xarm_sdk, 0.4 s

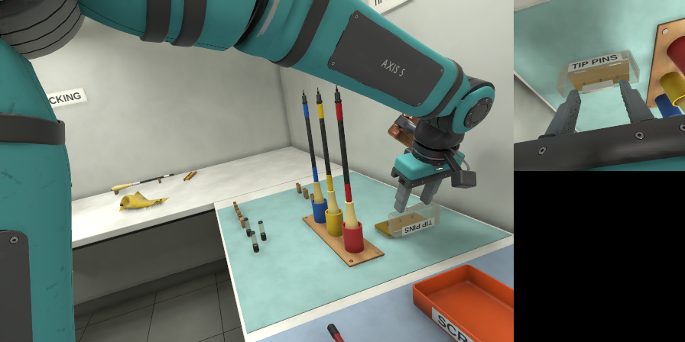R 748 169 812, 6 38 -92, -99 16 0, 54. Base. Camera 293 -201 1092, 31 91 -28, 91 -37 -20
arm.set_servo_cartesian([748.2, 169.3, 812.4, -180.0, 22.6, -99.4])
arm.set_gripper_position(416)
base.move(0.0, 0.0, 0.0)

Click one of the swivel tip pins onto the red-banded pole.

arm.set_servo_cartesian([750.3, 177.8, 819.1, -180.1, 22.0, -99.4])
